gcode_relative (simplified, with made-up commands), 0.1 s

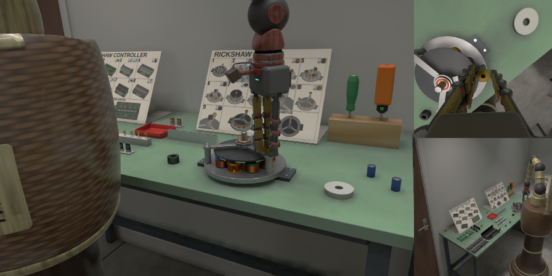R 75 -508 93, 0 -1 -100, -98 -20 0, 33. Base. Camera -624 -291 361, 94 -10 -32, -13 -99 -5

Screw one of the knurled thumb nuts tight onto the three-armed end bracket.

G91 G1 X0.1 Y-0.7 Z-0.1 A0.0 B0.0 C11.8 S32.8
